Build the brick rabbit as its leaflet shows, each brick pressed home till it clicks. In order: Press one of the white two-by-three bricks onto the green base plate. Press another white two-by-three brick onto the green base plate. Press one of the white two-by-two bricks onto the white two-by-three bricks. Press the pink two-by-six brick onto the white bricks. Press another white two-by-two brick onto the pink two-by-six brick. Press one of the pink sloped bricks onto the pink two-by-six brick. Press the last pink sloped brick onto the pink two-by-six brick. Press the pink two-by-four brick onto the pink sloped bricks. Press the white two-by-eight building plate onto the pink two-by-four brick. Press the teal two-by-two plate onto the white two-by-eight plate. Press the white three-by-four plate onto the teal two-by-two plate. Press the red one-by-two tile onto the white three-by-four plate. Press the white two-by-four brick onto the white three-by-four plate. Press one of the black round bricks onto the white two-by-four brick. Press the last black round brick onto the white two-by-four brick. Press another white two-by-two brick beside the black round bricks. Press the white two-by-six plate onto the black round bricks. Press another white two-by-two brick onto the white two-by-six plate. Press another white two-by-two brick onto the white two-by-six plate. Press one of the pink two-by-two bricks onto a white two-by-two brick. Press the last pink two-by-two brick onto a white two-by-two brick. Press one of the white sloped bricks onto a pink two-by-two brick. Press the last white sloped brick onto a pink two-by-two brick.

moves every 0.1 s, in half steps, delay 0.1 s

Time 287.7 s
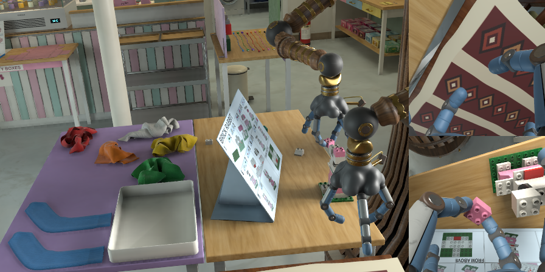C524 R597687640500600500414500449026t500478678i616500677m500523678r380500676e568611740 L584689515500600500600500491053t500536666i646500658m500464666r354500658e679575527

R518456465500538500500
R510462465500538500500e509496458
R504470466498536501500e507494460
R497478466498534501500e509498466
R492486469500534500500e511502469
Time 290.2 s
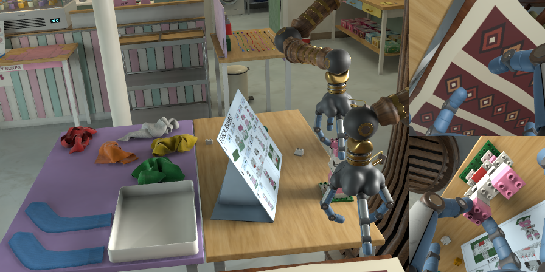C524 R598681623501600500400501507025t500479678i616500677m500523678r384500677e574614725 L584689515500600500600500491053t500536666i646500658m500464666r354500658e679575527

R500512500
R500514500
R502514499
R501514497
hold
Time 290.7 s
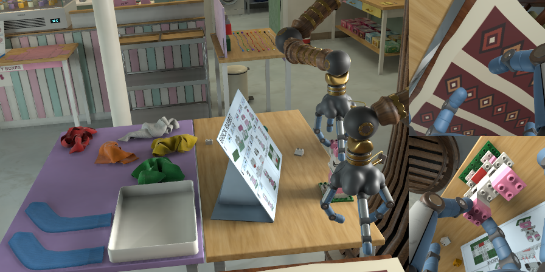C524 R598682622501600500400501507025t500479678i616500677m500523677r384500677e575615725 L584689515500600500600500491053t500536666i646500658m500464666r354500658e679575527

R500512500
R501506502
R501498504
hold
R502500503
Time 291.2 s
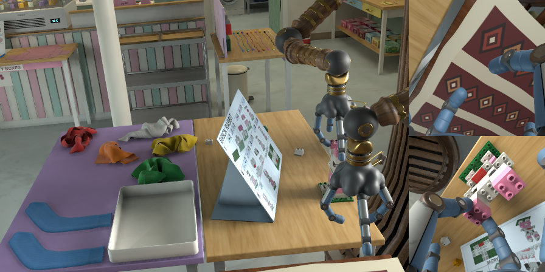C524 R597682622501600500400501507025t500479678i616500677m500523678r384500677e575615725 L584689515500600500600500491053t500536666i646500658m500464666r354500658e678576527

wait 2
Rt500517491m499475486
R501498502t500506497m500491496
Rt500499500m500501500
R502496503
R502484506t500499499m500501499e493488497
